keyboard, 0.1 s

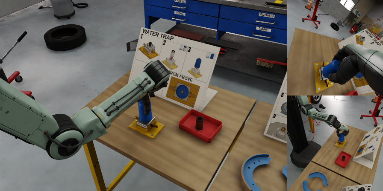R -44 703 810, 0 100 0, -27 0 96, 46, tips 19 24 149, 30 88 150, 8 90 150, -13 52 67. Camera 824, -4 62 78, 100 7 0

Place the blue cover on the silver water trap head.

> e8 x15
